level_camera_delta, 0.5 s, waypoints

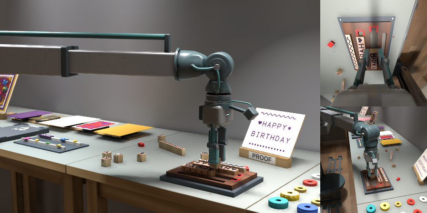R 143 306 1160, 0 100 0, -59 0 -80, 21. Base. Camera 381, 0 15 99, 100 0 0

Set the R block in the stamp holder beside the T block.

R505513495500503500490
